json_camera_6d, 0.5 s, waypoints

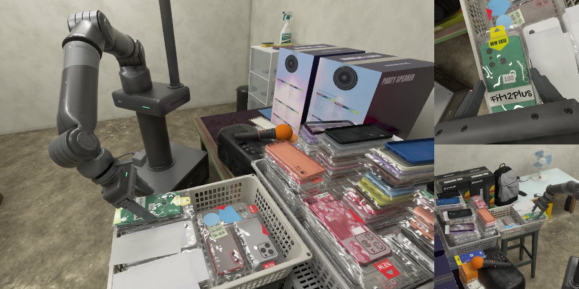R -182 155 565, 50 67 55, 25 50 -83, 82. Camera 715, -3 -85 -53
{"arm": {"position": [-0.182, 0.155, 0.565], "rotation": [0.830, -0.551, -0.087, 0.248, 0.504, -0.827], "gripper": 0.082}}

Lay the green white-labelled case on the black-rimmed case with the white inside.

{"arm": {"position": [-0.182, 0.157, 0.566], "rotation": [0.831, -0.550, -0.087, 0.247, 0.504, -0.828], "gripper": 0.096}}
